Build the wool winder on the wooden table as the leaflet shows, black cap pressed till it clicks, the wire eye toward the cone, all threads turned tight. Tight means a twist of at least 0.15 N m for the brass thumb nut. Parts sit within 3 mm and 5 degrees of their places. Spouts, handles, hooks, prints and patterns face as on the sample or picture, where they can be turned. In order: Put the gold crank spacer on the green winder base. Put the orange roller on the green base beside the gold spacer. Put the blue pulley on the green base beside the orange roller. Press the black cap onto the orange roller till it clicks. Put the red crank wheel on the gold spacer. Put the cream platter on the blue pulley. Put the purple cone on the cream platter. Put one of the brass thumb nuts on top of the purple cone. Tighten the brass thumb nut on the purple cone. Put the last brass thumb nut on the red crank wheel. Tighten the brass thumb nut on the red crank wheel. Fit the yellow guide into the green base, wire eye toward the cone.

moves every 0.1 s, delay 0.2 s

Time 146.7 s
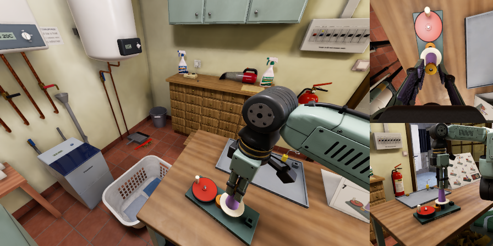C534 R539593306500600501568500573033e592547234

R500500500500500500467
hold
hold
hold
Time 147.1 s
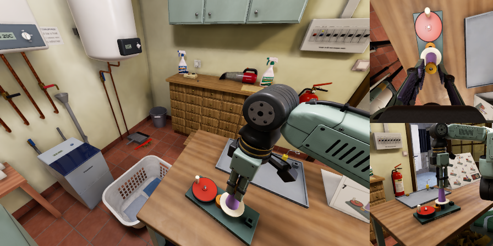C534 R539593306500600501568500573029e592547234

hold
hold
hold
hold
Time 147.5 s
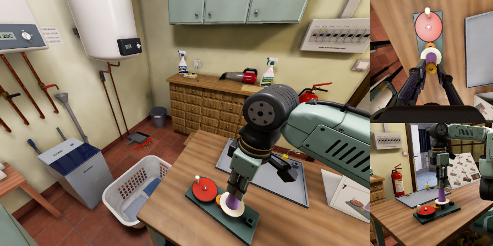C534 R539593306500600501568500573025e592547234

R500500500500501500500
R500500500500506500500
R500500500500511500500e500501503
R501500500499514500500e504507506
R500500500500515500500
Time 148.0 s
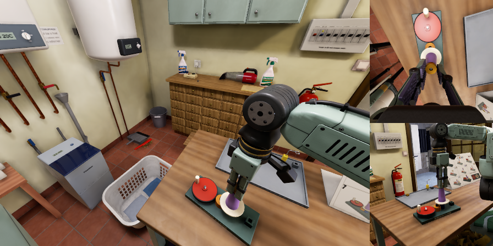C534 R539593306500600501572500569025e592546234

R500500500500514500500
R500500500500513500500
R500500500500513500500e500501501
R500500500500512500500e504508505
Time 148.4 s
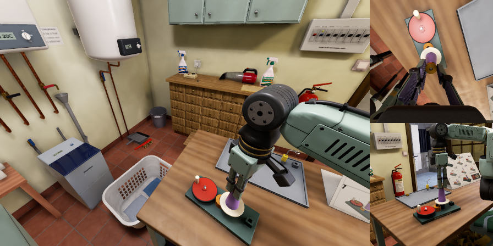C534 R539593306500600500585500552025e592546234

R500500501500508500500
hold
R500500501
hold
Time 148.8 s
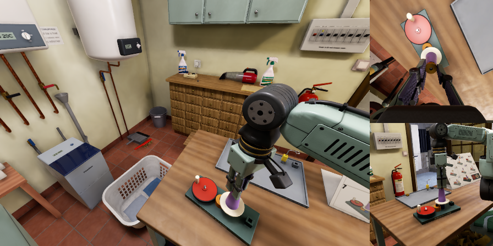C534 R539592306500600500591500542025e593548236

R500500501501501500500
R500500501501506500500
R500500501501511500500
R500500501500514500500
R500500501500514500500e500499500
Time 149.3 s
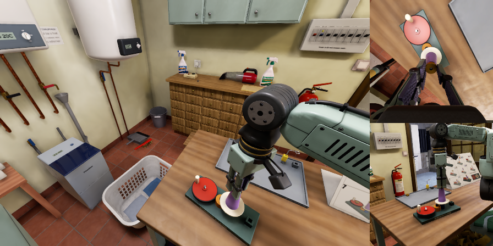C534 R539592306500600500594500535025e592547235

R500500502501511500500e503504503
R500500500500500500500e500500500
Re497496498
hold
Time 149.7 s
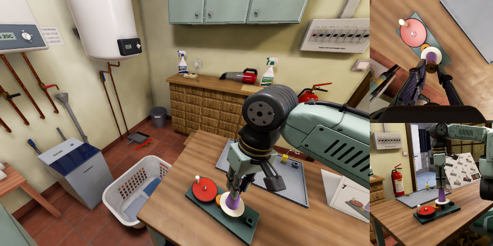C534 R539593306500600500597500523025e592547235

R500500501500499500500
hold
hold
R500500500500505500500e502503501
R500500500500513500500e503506503
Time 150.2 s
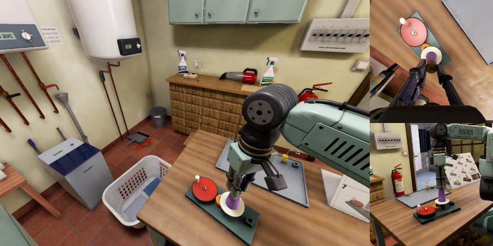C534 R539592306500600499597500525025e592546234

R500500501500518500500
R500500501500520500500
R501500500500521500500e498496496
R500500498500520500500e502503500
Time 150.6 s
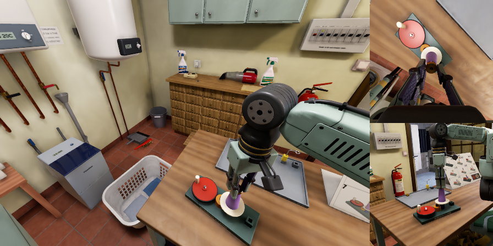C534 R539592306500600499600500509026e592545234

R500500499500518500500
R500500499500516500500e501502501
R500500499500511500500
R500500499500505500500
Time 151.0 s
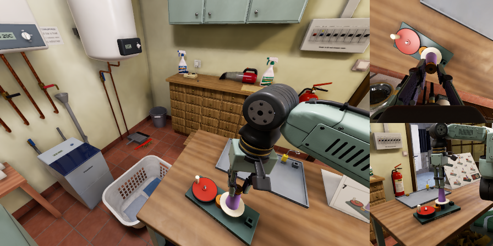C534 R539593306500600500598500481025e592546234

hold
hold
R500500500500508500500e499498500
R500500500500516500500e500501501
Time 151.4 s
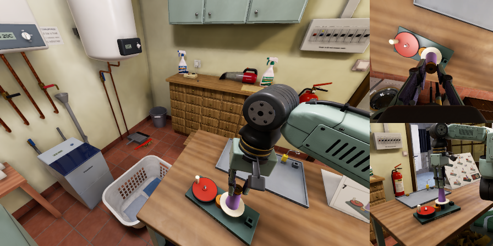C534 R539593306500600500597500474025e592547234

R500500500500519500500e502503502
R500500500500518500500
R501500500500512500500
hold
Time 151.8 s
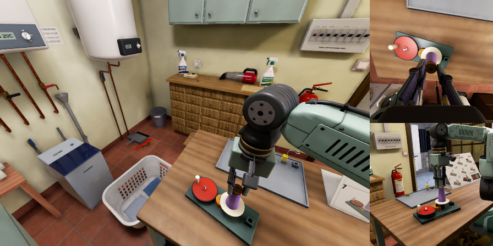C534 R539592306500600500591500458025e593547235

hold
R500500500500500500500
hold
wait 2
R501500500500500500513
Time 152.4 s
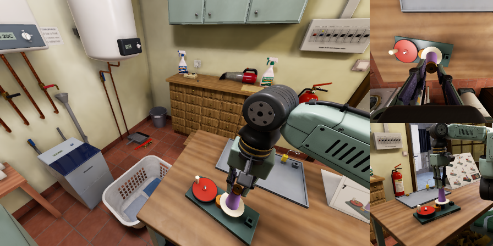C534 R539593306499600500586500449025e592546234

hold
hold
hold
hold
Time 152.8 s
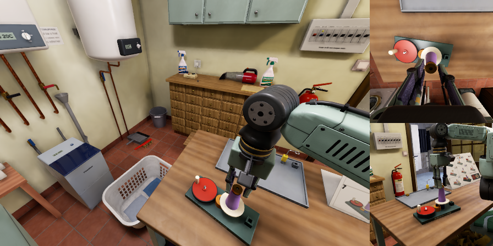C534 R539593306499600500586500449038e592546234

hold
R500491501
R502481503
R508477515500498500500
R515480529500496500503
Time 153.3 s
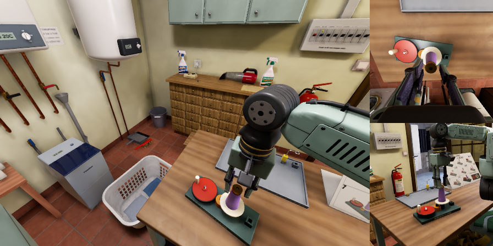C534 R539591306499600500586500449038e592546234

R520493540500494500500e501498529
R523507545500493499500e503503532
R524516546500493499500e504509534
R524519547501493499500e504512534
